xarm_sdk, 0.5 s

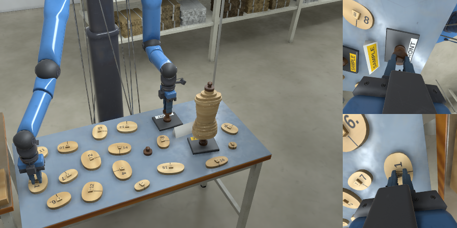R 541 -489 26, 0 0 -100, -17 -99 0, 17. L 370 181 90, 0 0 -100, -100 1 0, 24. Base. Camera 1663 -407 1166, -71 34 -62, 41 91 3
right.set_servo_cartesian([541.1, -488.8, 26.2, -179.8, 0.0, -9.9])
right.set_gripper_position(154)
left.set_servo_cartesian([370.1, 181.4, 90.4, -179.8, -0.1, -90.4])
left.set_gripper_position(215)
base.move(0.0, 0.0, 0.0)

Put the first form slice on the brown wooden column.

right.set_servo_cartesian([528.9, -452.3, 63.2, -179.8, -0.1, -15.2])
right.set_gripper_position(3)
left.set_servo_cartesian([376.7, 231.2, 102.3, -179.8, 0.0, -79.1])
left.set_gripper_position(306)
